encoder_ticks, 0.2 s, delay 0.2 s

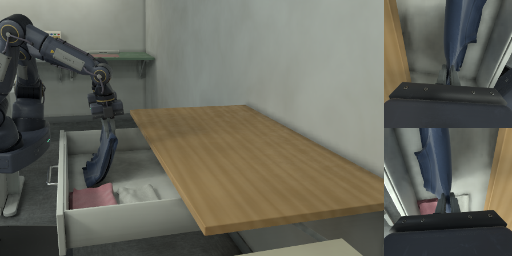R joints -11 27 -18 90 -12 57 -105, 513 -269 916, 10 3 -99, 96 26 11, 10. L joints -75 68 -67 77 -141 -72 118, 465 -96 916, 10 3 -99, -96 -26 -10, 7. Torso joints 435. Base. Camera 744 -1659 1354, 4 96 -28, 100 -4 3
1920,2351,1839,3073,1915,2697,851,10,1199,2826,1290,2919,444,1226,3386,7,435,0,0,2048

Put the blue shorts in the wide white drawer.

1933,2392,1843,3060,1937,2641,841,7,1223,2852,1295,2919,456,1277,3368,6,435,0,0,2048
